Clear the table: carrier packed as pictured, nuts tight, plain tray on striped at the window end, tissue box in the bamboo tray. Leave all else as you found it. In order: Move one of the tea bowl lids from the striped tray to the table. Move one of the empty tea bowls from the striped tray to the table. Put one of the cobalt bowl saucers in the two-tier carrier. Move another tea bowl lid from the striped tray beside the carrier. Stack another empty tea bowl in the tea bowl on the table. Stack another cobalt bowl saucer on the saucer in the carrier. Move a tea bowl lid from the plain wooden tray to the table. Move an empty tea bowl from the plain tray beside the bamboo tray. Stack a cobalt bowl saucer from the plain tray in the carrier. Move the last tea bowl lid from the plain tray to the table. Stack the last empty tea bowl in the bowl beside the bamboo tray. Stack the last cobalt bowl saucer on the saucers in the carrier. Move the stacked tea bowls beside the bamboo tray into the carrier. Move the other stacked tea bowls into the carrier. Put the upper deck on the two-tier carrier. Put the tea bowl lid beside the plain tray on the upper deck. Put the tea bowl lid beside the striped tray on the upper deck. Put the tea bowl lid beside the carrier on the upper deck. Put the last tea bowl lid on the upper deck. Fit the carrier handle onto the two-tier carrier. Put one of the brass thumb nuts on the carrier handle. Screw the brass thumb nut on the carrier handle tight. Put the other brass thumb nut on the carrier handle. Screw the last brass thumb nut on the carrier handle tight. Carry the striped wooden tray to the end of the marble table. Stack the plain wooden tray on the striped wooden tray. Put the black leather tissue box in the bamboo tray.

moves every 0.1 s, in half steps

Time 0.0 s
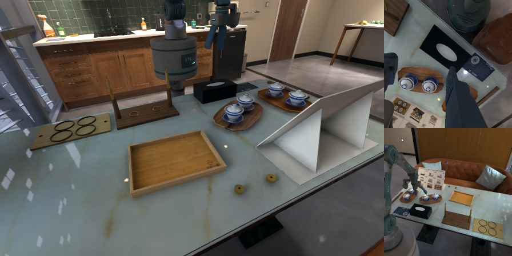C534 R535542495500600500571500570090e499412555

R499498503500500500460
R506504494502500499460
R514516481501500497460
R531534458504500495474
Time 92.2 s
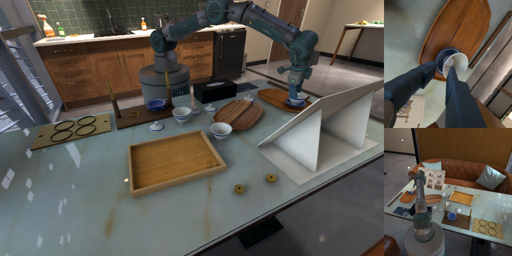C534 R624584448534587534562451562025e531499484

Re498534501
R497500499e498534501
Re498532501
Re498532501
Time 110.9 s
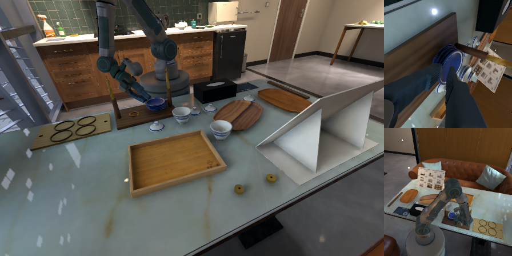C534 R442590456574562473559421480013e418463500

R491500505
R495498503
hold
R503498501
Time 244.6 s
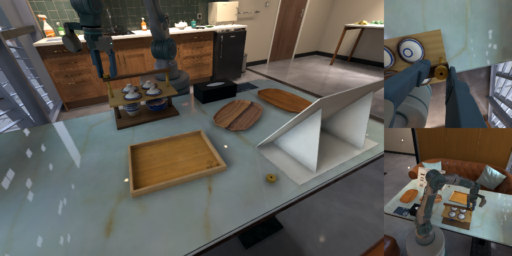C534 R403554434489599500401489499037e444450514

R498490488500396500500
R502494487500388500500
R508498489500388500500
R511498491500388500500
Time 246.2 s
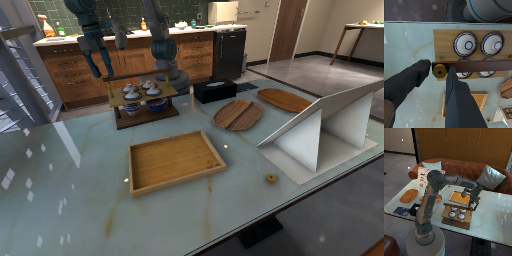C534 R412553435510600502597490522037e442451513

R494498517500390500500
R492498518500388500500
R488498516501388502500
R486496512501388502500
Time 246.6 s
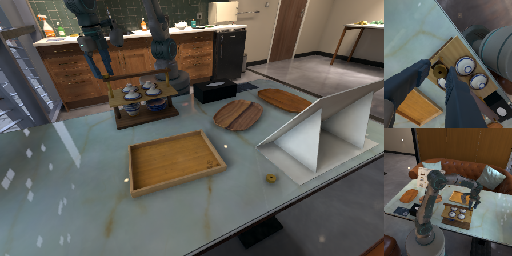C534 R409553438505600508549490587037e442451512

R484496509500388500500
R482498505500388500500
R483498502501388502500
R486498499501390502500
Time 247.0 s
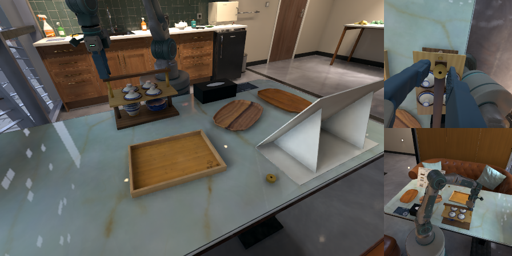C534 R406553438497599510468490594037e443451512

R487500493500390500500
R490502490500388500500
R495502491498414501463
R498500496498458501500
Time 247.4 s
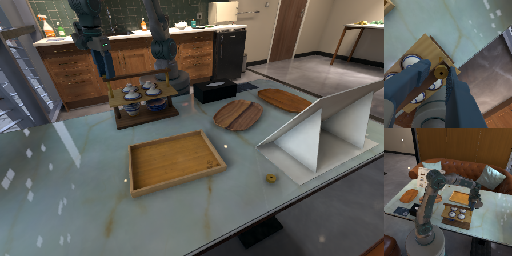C534 R404554436491599505415490552037e444451513

hold
hold
hold
hold
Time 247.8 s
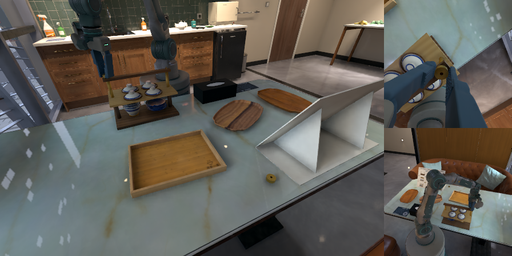C534 R404554436491599505415489551026e444451513

R503498505500526500500
R507498508500572500500
R510498510500604500500
R514498508500614500500
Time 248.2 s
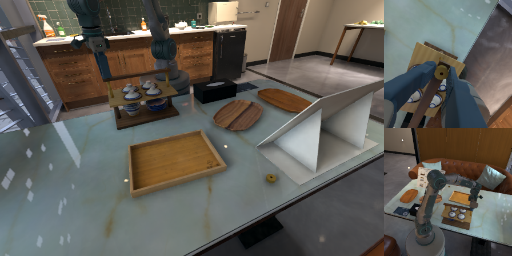C534 R405554438495599509454489588026e443451512

R515498506500616500500
R515498503500616500500
R515498498499616498500
R514498497499616498500
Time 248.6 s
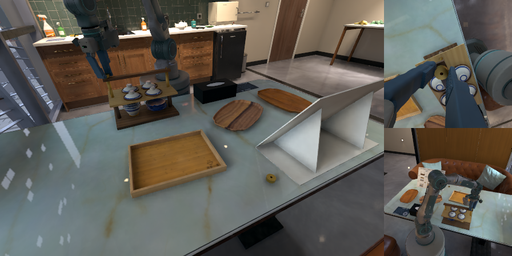C534 R408554438504599510537490592026e442452511

R512498493500618500500
R511498491500618500500
R508498489497616499500
R505498488497616499500
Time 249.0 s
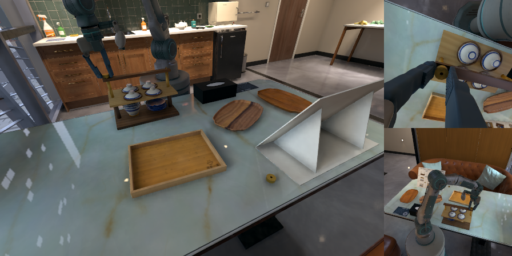C534 R411554435509600503595490531026e442451512

R502498487500616500500
R500498488500614500500
R496498489497614499500
R494498489497614499500
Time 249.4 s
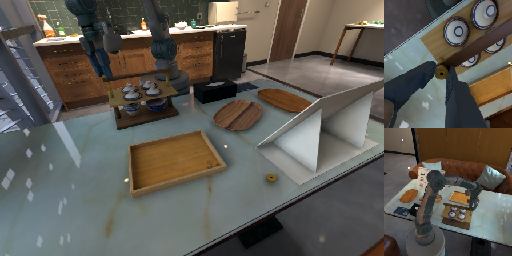C534 R410554432508599495585490449026e442451514

R491498491500616500500
R490498494500616500500
R487498498498616501500
R487498501497616499500
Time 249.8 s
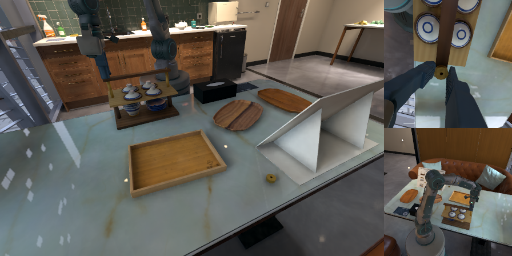C534 R408554431501599490517490402027e443450515

R486498503497616499500
R486500508498616501500
R487500509500616500500
R489500513500616500500
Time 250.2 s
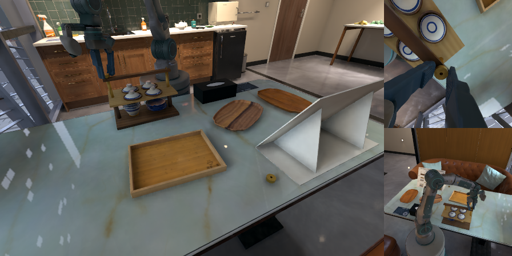C534 R405554431494599492437490423028e444450516

R493500516500618500500
R495500516501616502500
R499500514501590502500
R500500509500544500500
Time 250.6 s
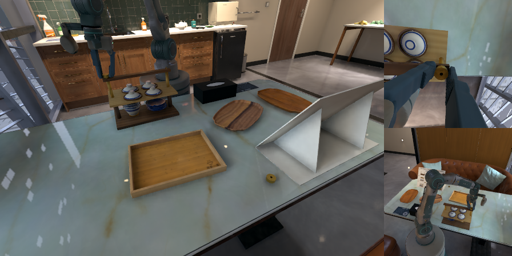C534 R404554434489599498402489484027e444450515

R501500506500512500500
hold
hold
R500498509502530499500
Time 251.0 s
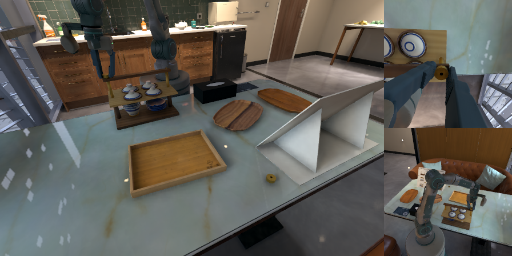C534 R403554434489599498401489488027e444450515

R500498512502554499500
R500498509502542499500
hold
hold
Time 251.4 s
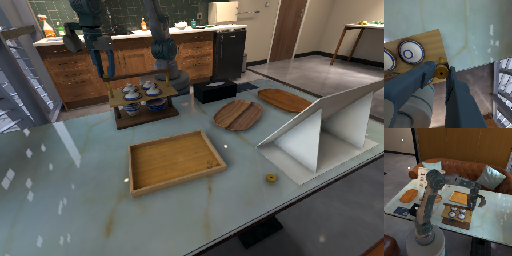C534 R403554435490599502401490512027e444450514

hold
R502498504498500501515
hold
hold
hold
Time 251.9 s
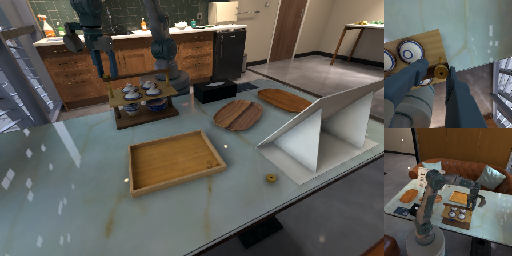C534 R403554435490599501401489512042e444450514

R501490502
R499476503
R499460503500488500500
R498450501500470500500
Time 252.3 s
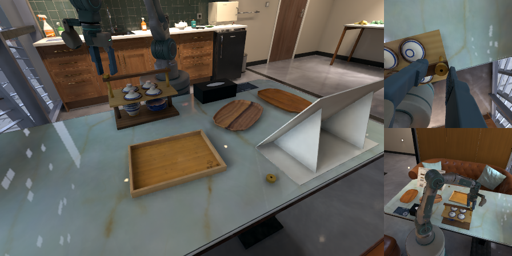C534 R403549435489599501401489509042e445450516

R513460491497460499503
R542480472493464499500
R572502453490472499500
R591516441487482498500
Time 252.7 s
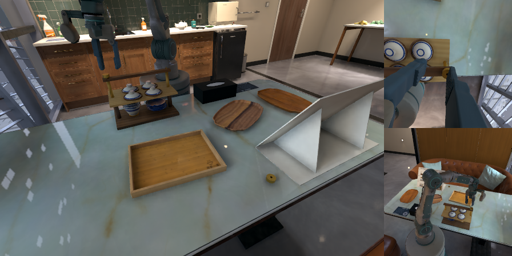C534 R412545429490599494402489483045e447449517

R598522434485486497500
R602524432483488498500
R603524434482488496500
R603524434483488494500
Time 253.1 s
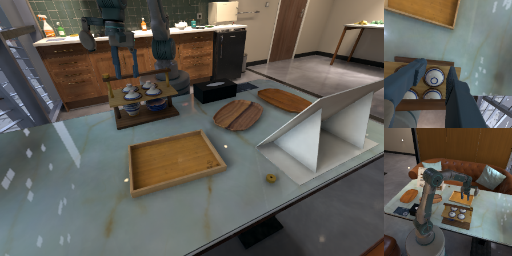C534 R433551414492598483404488475045e452450512

R602524432483488494500
R602524432483488494500
R605524433484488493500
R603524434484488493500
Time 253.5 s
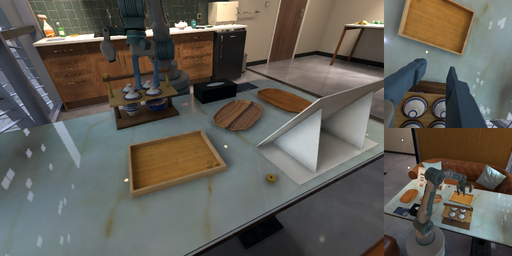C534 R455556399498596472406488467045e456453503

R602526432483488494500
R603528434483488494500
R603528434484488493500
R601530435484488491500
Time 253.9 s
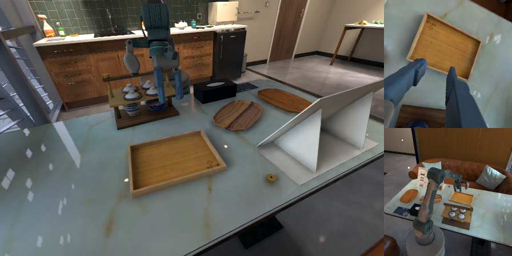C534 R477563384504592462409488460045e463459492

R601532435484488491500
R601534435485488490500
R601536435486488492500
R599536436484488493500
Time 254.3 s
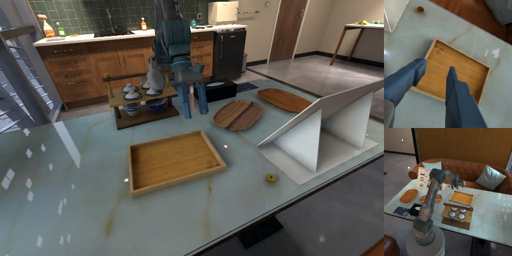C534 R499571369513588454412488454045e471468481

R599536436484488491500
R599536436485488490500
R601538435485488490500
R601538435485488490500
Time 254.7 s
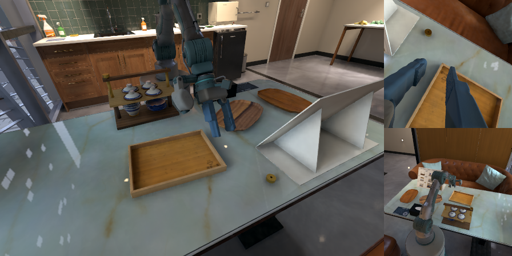C534 R520579355522582448416488447045e480481469

R599538436486488487500
R599538436486488487500
R599536436485490490500
R598536437487490489500
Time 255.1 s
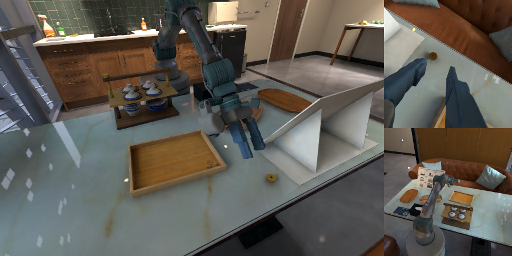C534 R541588341532576443420489441045e489500459

R583530447488490491500
R558520464491492491500
R533506482
R512500493
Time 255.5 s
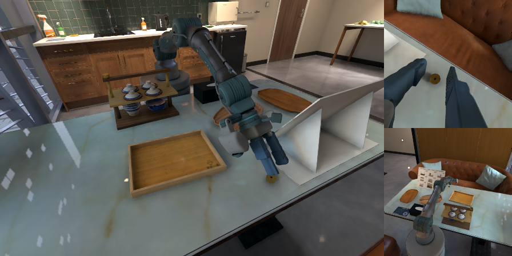C534 R555594332539571441423490437045e495517454

hold
hold
hold
hold
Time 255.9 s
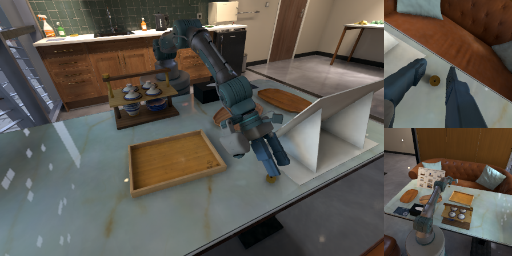C534 R555594331539570441423490437045e495517454

R497512504499500498500
R498526505
R499536507
R501530506
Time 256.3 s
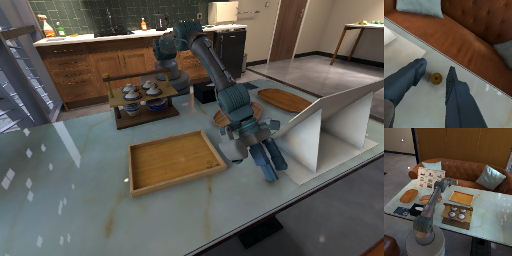C534 R555600332539570441423490437045e495520453

R501526506
R502520508
R501512506
R500504504
